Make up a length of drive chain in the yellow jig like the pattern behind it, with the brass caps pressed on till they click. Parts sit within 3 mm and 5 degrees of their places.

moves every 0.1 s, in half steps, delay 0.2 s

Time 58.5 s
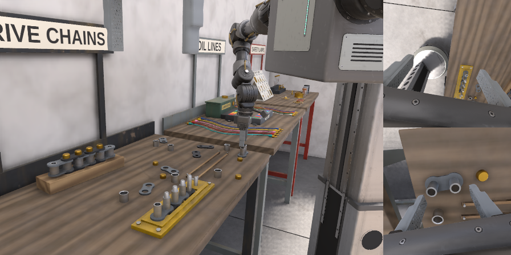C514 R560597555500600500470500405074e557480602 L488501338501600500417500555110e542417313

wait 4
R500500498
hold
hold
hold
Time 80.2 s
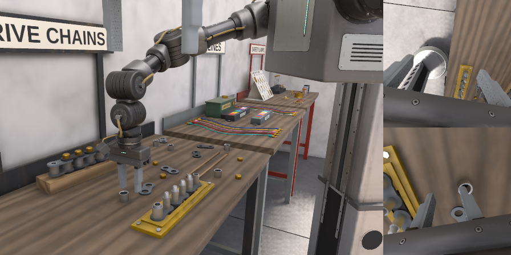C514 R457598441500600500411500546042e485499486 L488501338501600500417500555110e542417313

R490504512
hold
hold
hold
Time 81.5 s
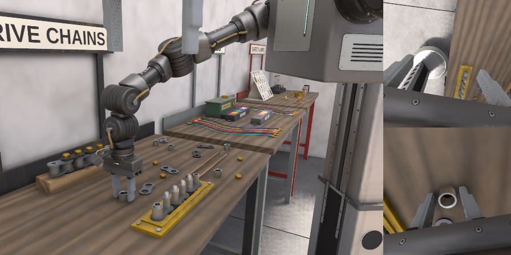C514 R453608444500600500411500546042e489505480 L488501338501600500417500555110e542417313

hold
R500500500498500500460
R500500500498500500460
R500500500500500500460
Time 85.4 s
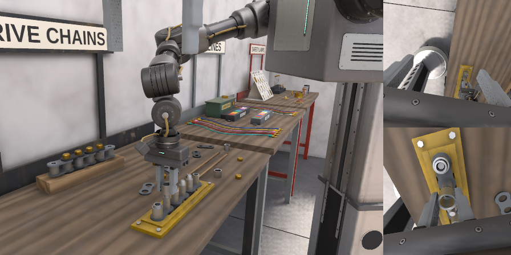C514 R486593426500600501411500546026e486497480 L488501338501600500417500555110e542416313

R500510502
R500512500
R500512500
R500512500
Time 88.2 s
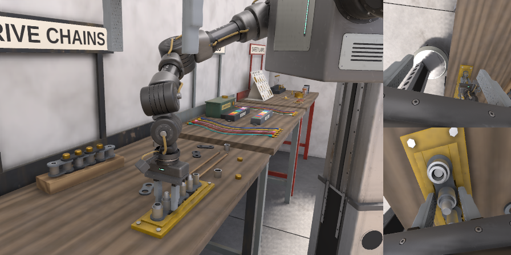C514 R486603426500600500411500546038e489504478 L488501338501600500417500555110e542416313

R510438518500500500503
R527448544e473464546
R543462571e471462560
R555482595e475474574
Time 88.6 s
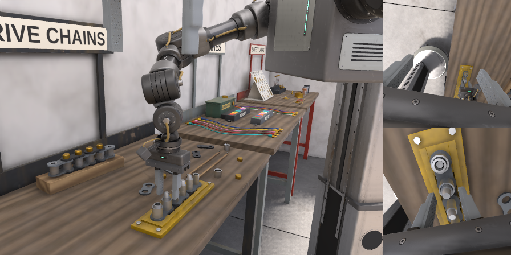C514 R488592428500600500411500546041e485497484 L488501338501600500417500555110e542416313

R561494603e483492582
R565500605
R565502605
R563510603
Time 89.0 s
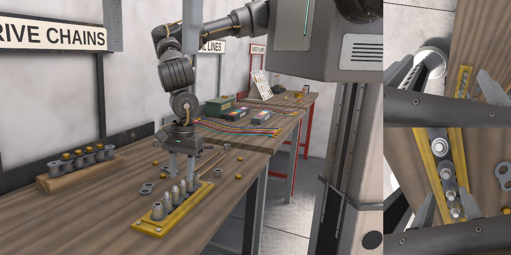C514 R499589446499600500411499546041e481494500 L488501338501600500417500555110e542416313

R563520601
R563528601
R561532599e519534578
R557532595e521530578
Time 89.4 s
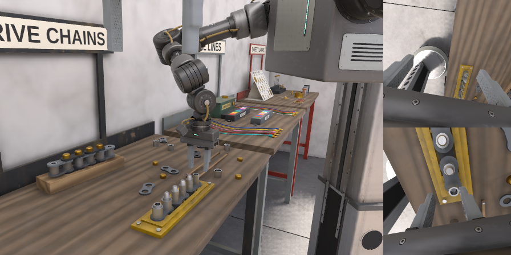C514 R511591467500600500411500546041e483500516 L488501338501600500417500555110e542416313

R553528587e531538582
R543522571
R535518556500500500500
R523512538
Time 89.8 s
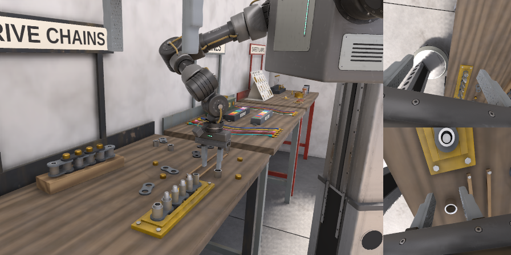C514 R523597485500600500411500546041e488507532 L488501338501600500417500555110e542417313

R516510526
R508504512
hold
hold
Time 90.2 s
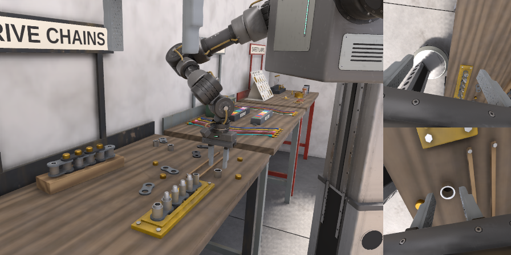C514 R527600493500600500411500546041e492509539 L488501338501600500417500555110e542417313

hold
R498514500
R498530500
R500538502
R500536502
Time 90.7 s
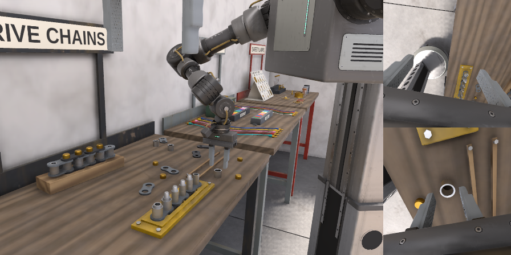C514 R527601493500600500411500546041e493511540 L488501338501600500417500555110e542417313

R500530502
R500522500
hold
hold
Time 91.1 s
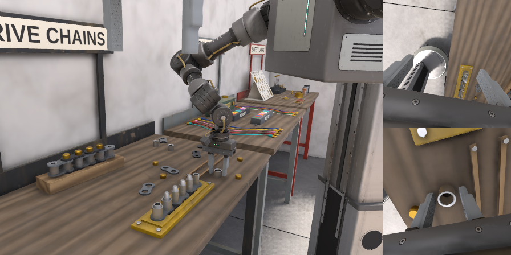C514 R527608493500600500411500545041e496515542 L488501338501600500417500555110e542417313

hold
R500500500500500500460
R500500500500500500460
R502500500500500500460
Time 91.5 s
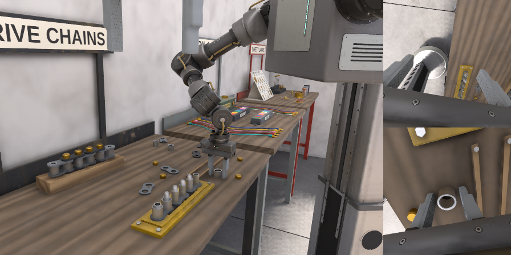C514 R527609493500600500411500546041e496515542 L488501338501600500417500555110e542417313

R502500500500500500472
hold
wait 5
R498482500
R494466500
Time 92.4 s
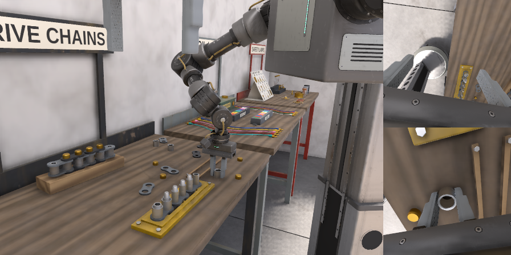C514 R527609493500600500411500546027e496515542 L488501338501600500417500555110e542417313

R478458494
R458460487
R426466477e468448488
R404472469e468446486
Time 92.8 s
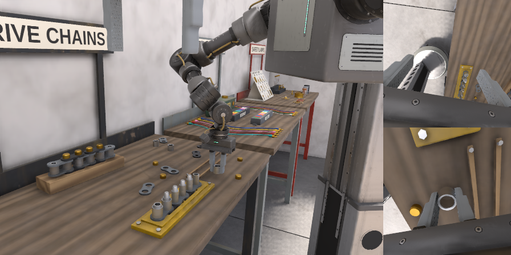C514 R524603492500600500411500546027e493509541 L488501338501600500417500555110e542417313

R393478461e470452478
R397478449e472462464
R409476431e471468442
R421476411e471474422
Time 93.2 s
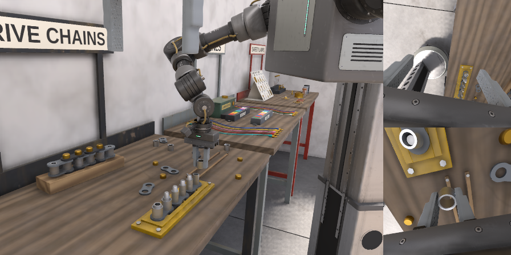C514 R506598486500600500411500546027e487500536 L488501338501600500417500555110e542417313

R433476401e473478408
R441476395
R451476393
R463476392
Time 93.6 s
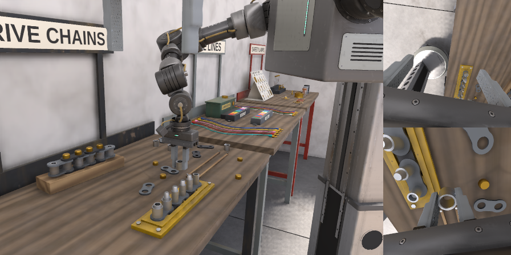C514 R490593468500600500411500546027e481495519 L488501338501600500417500555110e542417313

R493478398
R521482406
R535492422
R535502440e511504438
